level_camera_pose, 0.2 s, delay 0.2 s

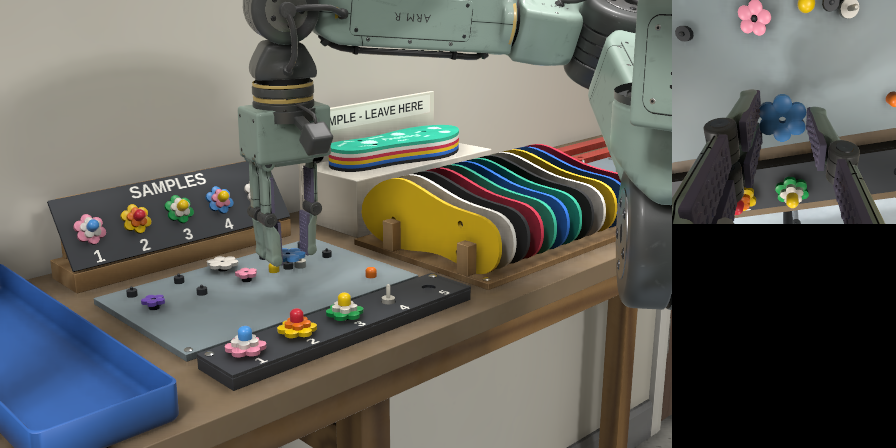R -60 294 908, -1 100 1, 87 0 48, 33. Base. Camera 357, -1 29 96, 100 3 0
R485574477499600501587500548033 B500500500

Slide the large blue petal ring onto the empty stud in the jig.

R506574469500600500578500563026
